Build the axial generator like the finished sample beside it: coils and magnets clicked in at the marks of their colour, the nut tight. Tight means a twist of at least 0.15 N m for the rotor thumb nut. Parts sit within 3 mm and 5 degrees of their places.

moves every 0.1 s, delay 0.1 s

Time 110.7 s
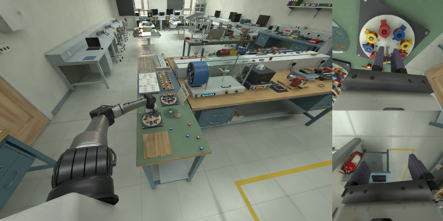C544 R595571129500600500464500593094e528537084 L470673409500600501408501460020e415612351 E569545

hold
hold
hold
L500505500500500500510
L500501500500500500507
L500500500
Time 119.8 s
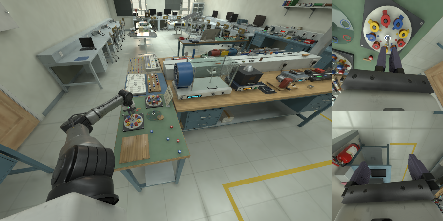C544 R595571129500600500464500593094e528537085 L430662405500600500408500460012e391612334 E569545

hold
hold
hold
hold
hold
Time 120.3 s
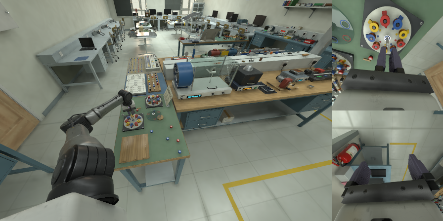C544 R595571129500600500464500593094e528537085 L430662405500600500408500460012e391612333 E569545

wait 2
R500501500
R500502500
R500504500e500504500 Le499503500
R500506500e500507500 L500499500e499505500
R500508500e500509500 Le498507500
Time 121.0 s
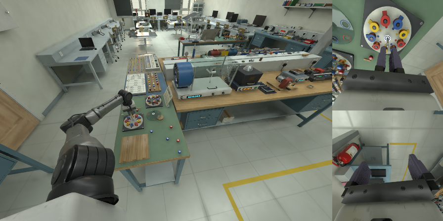C544 R595571129500600500464500593094e528537084 L430662405500600500408500460012e391612333 E569545

R500510500e500510500 Le498507501
R500512500e500512500 Le498509501
R500513500e500513500 Le498510501
R500515500e500515500 Le499511501
R500517500e500517500 Le498512501
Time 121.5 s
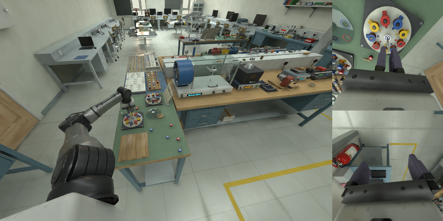C544 R595571129500600500464500593094e528537085 L430655405500600500408500460012e390610334 E569545

R500518500e500518500 Le498513502
R500519500e500519500 Le499514502
R500520500e500520500 Le499514502
R500522500e500521500 Le499515503
R500523500e500523500 Le499516503
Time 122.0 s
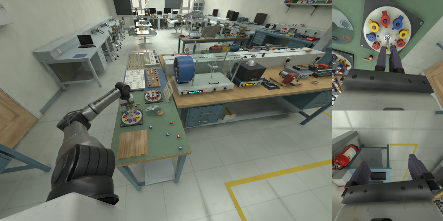C544 R595571129500600500464500593094e528537084 L430646405500600500408500460012e389607334 E569545

R500523500e500523500 Le500516503
R500523500e500523499 Le500516503
R500524500e500523499 Le500515503
R500525500e500523499 Le501515504
R500524500e500523499 Le501515504
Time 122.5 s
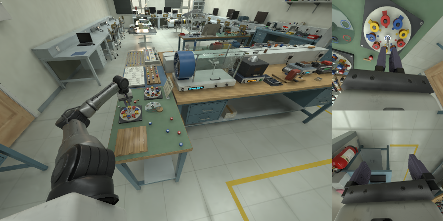C544 R595572129500600500464500593094e528537084 L430635405500600500408500460012e389604336 E569545

R500522500e500522500 Le501515504
R500521500e500522500 Le501516504
R500522500e500522500 Le502516504
R500520500e500521500 Le502515504
R500521500e500520500 Le502514505
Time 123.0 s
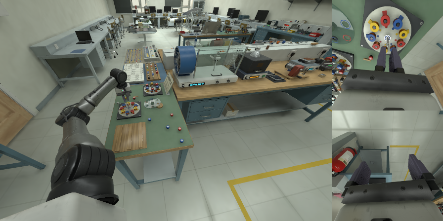C544 R595573129500600500464500593094e528538084 L430624405500600500408500460012e390601338 E569545

R500520500e500520501 Le502514505
R500520500e500521501 Le503515505
R500519500e500520501 Le502514505
R500518500e500520501 Le501511505
R500517500e500519501 Le499507504
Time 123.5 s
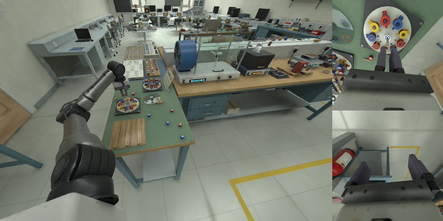C544 R595572129500600500464500593094e528537084 L430613405500600500408500460012e391598340 E569545

R500515500e500516501 Le498504503
R500514500e500513500 L500501500e498501502
R500512500e500512500 Le498501501
R500511500e500511500 Le498501501
R500509500e500509500
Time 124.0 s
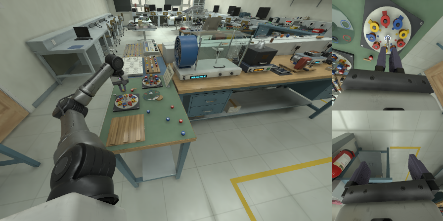C544 R595571129500600500464500593094e528537085 L430604405500600500408500460012e390591342 E569545

R500506500e500506500
R500504500
R500503500 L500501500
hold
hold
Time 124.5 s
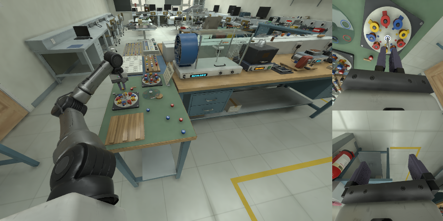C544 R595571129500600500464500593094e528537085 L430602405500600500408500460012e390589342 E569545

hold
L499496501500500500524e498493500
L498495502
hold
hold
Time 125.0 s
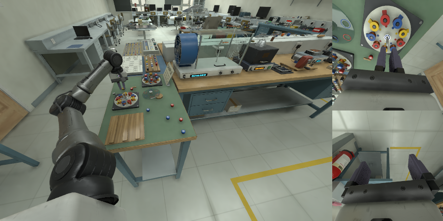C544 R595571129500600500464500593094e528537085 L429600405500600500408500460017e389587342 E569545

hold
hold
hold
hold
L494501504500499500500
L486503510500498500500
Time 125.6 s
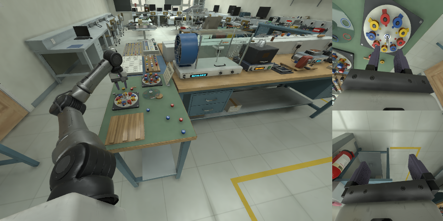C544 R595571129500600500464500593094e528537084 L429600406500600500408500460036e390587342 E569545

L474507519500495500500e503506501
L464512526501492500500e506509504
L456517531501489500500e510512506
L453521532500487500500e513509509
L458526529500488500500
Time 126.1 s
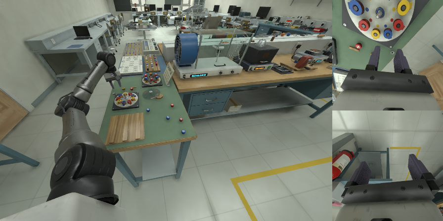C544 R595571129500600500464500593094e528537085 L413606417500600500414501449036e392590344 E569545

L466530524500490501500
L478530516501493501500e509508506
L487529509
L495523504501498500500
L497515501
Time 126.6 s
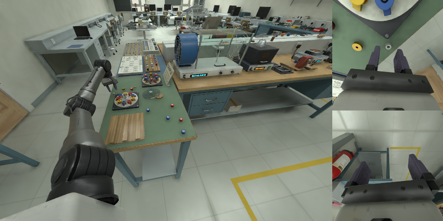C544 R595571129500600500464500593094e528537084 L400620426500600500421500438036e397593347 E569545

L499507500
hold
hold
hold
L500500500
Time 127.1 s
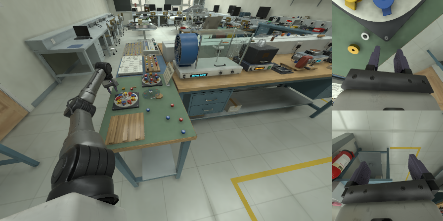C544 R595571129500600500464500593094e528537085 L400623426500600501422500437036e397595346 E569545

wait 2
L503497501500503500500
L506494502500507500500
L513493505500516500500
L518495506500524500500
L522498507499527500500
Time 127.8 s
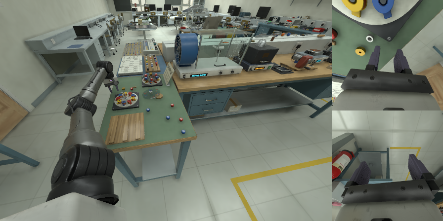C544 R595571129500600500464500593094e528537085 L403621428500600501413500450036e398593347 E569545

L522500506499526500500
L520502506500521500500
L517503506501514500500
L512505504500507500500
L506506502
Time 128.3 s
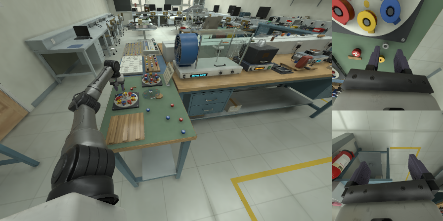C544 R595571129500600500464500593094e528537085 L413621431500600501401500484036e402591351 E569545

L502504500
L500502500
hold
hold
hold
L500506499
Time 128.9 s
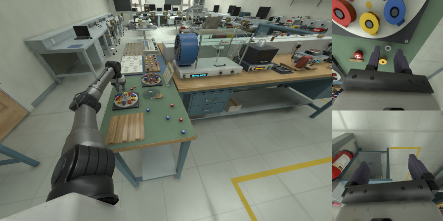C544 R595571129500600500464500593094e528537084 L414623431500600500401500485036e403591351 E569545

L500511498
L500513498
L500511499
hold
L500502501
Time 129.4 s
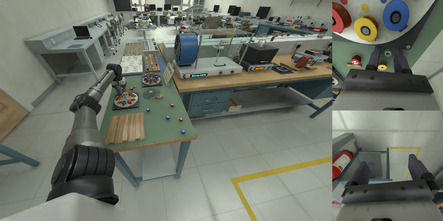C544 R595571129500600500464500593094e528537085 L414628430500600500401500485036e402593351 E569545

Le498495499
hold
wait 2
L500500500500500500464
hold
hold
